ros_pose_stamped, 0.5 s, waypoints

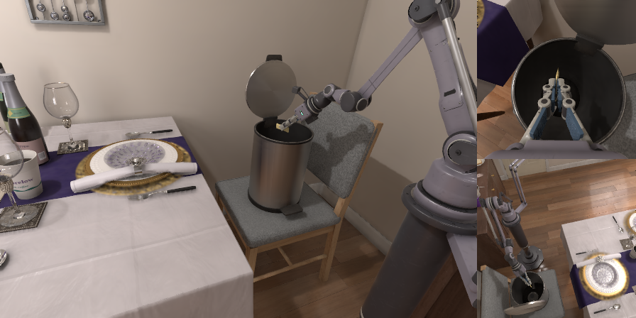R 463 -362 102, 65 -22 -73, -32 -95 0, 2. Camera 271 641 504, 31 -81 -49, -92 -38 6
pose: {position: {x: 0.4634, y: -0.3616, z: 0.1020}, orientation: {x: 0.917, y: -0.152, z: 0.364, w: 0.059}}
gripper: {position: 0.0015}

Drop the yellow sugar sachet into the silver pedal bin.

pose: {position: {x: 0.4567, y: -0.3836, z: 0.0773}, orientation: {x: 0.915, y: -0.169, z: 0.361, w: 0.069}}
gripper: {position: 0.0000}
